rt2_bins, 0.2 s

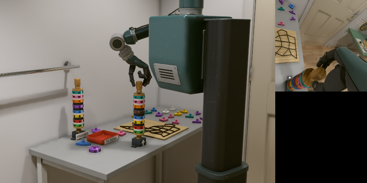R 556 -180 300, 0 0 -100, -34 -94 1, 34, tips 15 22 125, 24 71 126, 7 71 125, -10 40 66, -22 39 60. Base. Camera -722 771 557, 79 -58 -18, -59 -81 0

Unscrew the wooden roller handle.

0 128 127 128 128 128 128 170 128 130 128 128 126 128 128 126 128 128 128 128 128 128 128 128 128 128
